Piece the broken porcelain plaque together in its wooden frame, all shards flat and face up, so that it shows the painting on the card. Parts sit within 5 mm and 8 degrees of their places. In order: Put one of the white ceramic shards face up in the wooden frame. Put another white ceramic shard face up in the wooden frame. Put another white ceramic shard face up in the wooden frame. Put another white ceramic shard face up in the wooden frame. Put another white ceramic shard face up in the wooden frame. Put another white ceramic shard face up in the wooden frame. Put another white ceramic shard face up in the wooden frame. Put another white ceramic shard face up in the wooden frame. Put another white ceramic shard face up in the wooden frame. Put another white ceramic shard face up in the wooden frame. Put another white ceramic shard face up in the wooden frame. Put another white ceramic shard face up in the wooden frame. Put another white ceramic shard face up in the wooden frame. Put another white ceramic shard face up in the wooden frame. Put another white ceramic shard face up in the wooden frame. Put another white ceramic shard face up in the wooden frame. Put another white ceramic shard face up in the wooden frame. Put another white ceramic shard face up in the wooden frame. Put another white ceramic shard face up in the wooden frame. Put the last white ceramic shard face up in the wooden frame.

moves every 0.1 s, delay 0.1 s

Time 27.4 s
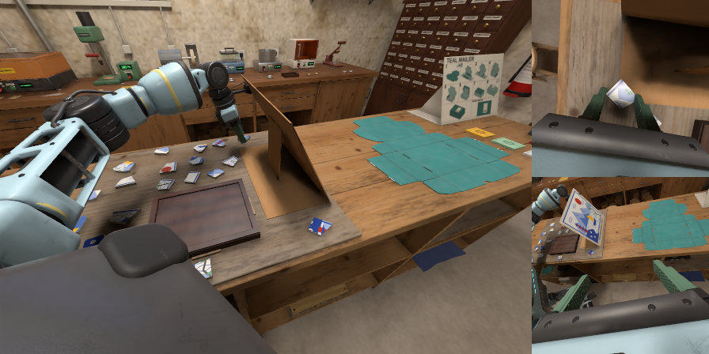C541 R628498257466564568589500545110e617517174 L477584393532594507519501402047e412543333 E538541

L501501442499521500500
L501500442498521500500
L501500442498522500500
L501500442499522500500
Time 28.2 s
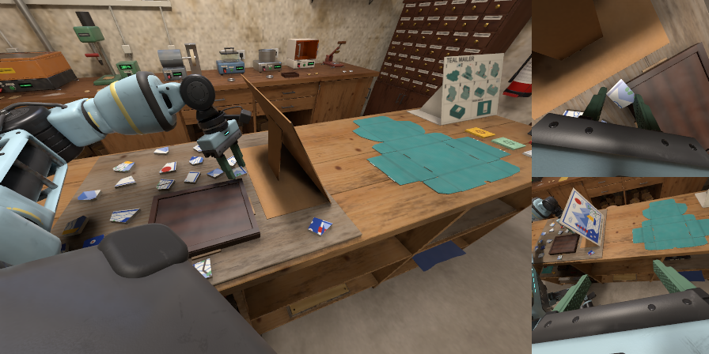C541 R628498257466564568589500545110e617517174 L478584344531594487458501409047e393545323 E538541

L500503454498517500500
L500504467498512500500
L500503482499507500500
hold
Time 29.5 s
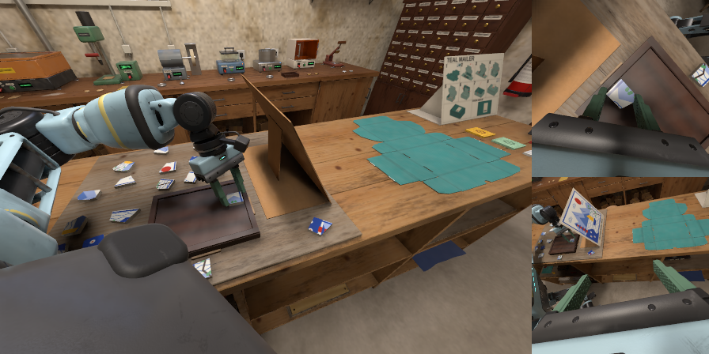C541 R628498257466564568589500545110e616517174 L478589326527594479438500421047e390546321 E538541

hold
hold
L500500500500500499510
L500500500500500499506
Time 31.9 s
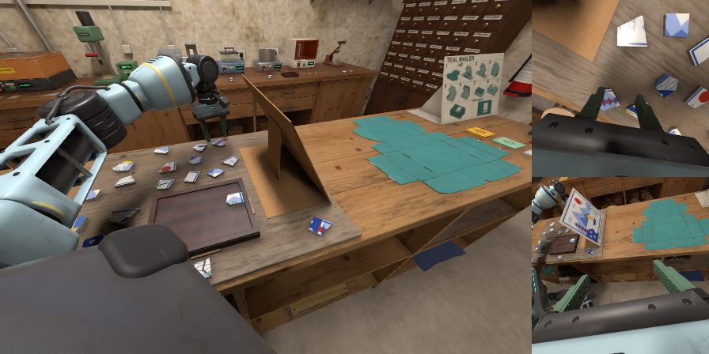C541 R628498257466564568589500545110e616517174 L453584396503600496418500442053e412541332 E538541

L492510523504503502500
L497506511
hold
hold
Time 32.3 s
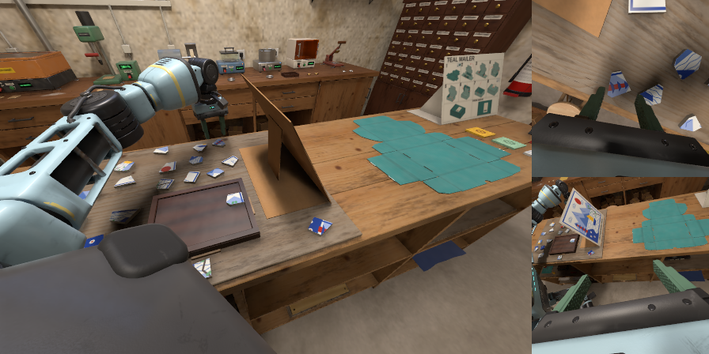C541 R628497257466564568589500545110e616517174 L450587404501600500417500445053e420541335 E538541

L500500500500500501500
hold
L500500500
L500505500
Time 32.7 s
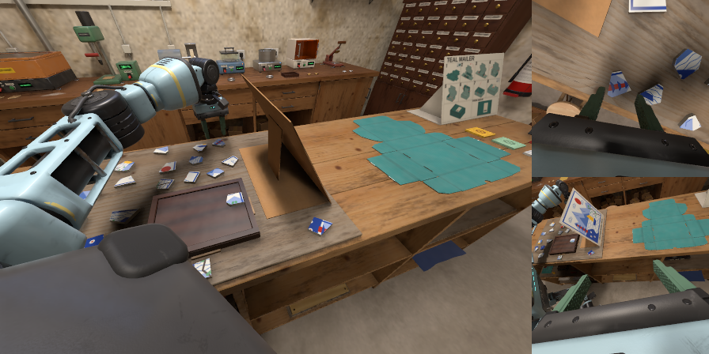C541 R628497257466564568589500545110e616517174 L450587404500600500417500445053e420541335 E538541

L500514499
L500519499
L500517500
L500511500
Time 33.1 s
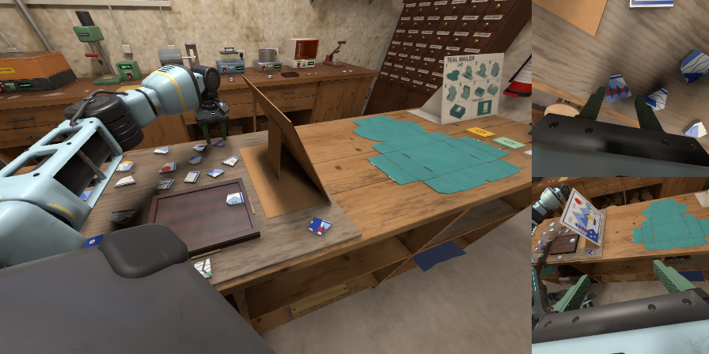C541 R628497257466564568589500545110e616517174 L450593404500600500417500445053e419543335 E538541

hold
L500501500
L501501500500500500460
L501501500500500500460
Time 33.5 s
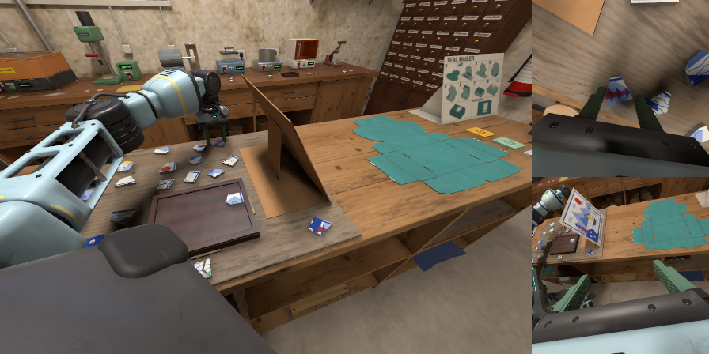C541 R628497257466564568589500545110e616517174 L450595404500600500417500445051e419545335 E538541

L500500500500500500460
L500500500500500500490
L500500500500500500490
L500500500500500500490
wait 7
L500482500501500500500
L500465500
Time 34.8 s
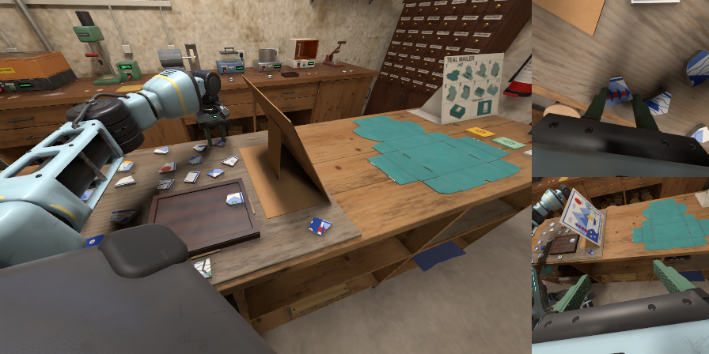C541 R628497257466564568589500545110e616517174 L450594404500600500417500445044e419545335 E538541

L500465500
L500476500
L500481500500500501500
L500482500e503489500
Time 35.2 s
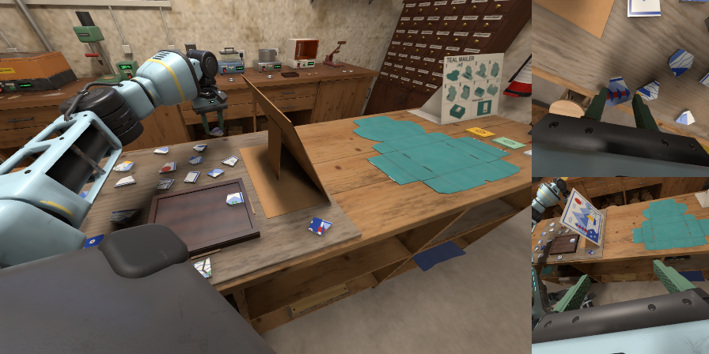C541 R628497257466564568589500545110e616517174 L450581404500600501417500445044e420540335 E538541

L500489500
hold
L500501500
hold
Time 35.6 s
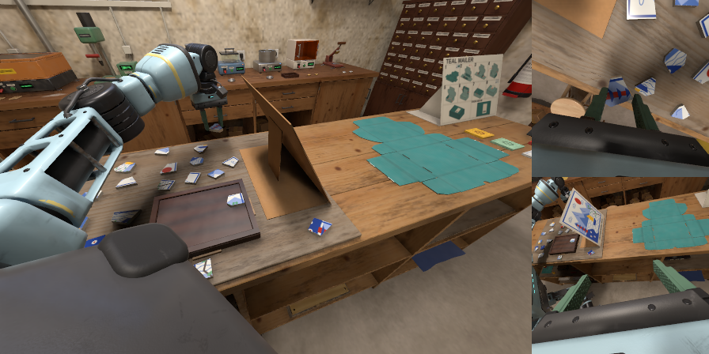C541 R628499257466564568589500545110e617518174 L450579404499600501416500445044e421538335 E538541

B499501500
B493505501
B483513503
B471521504
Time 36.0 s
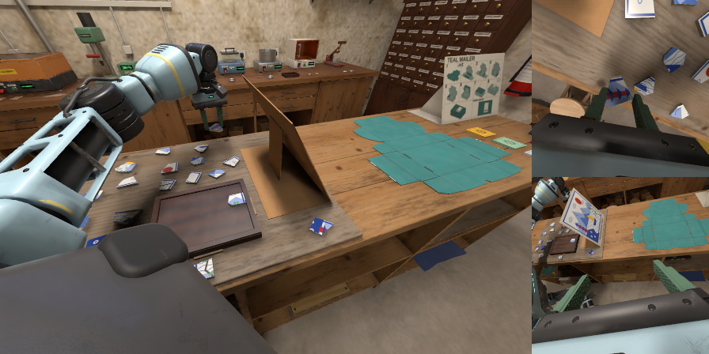C541 R628499257465564568589501545110e617518174 L450578404499600501417500445044e421538335 E538541

B463526504
B461528505
B465526505
B473519503
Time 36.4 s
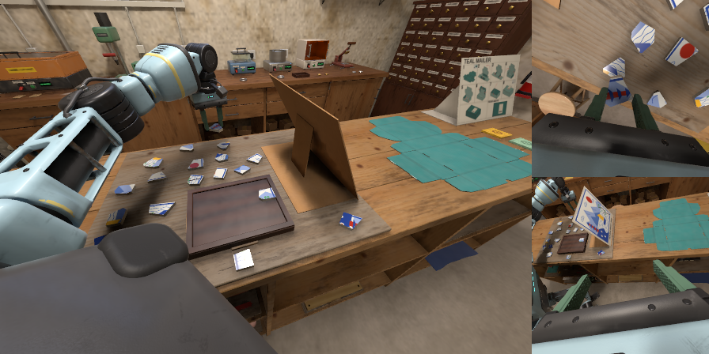C541 R628498257466564568589500545110e619518174 L450578404500600501417500445044e424538336 E538541

B485511502
hold
hold
hold
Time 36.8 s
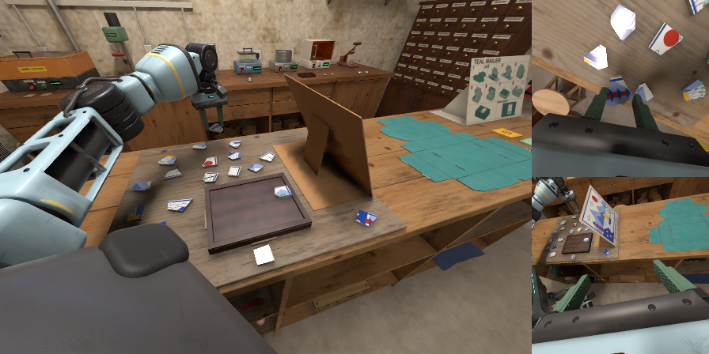C541 R628498257466564568589500545110e617518174 L450578404500600501416500445044e421538335 E538541

hold
hold
hold
hold
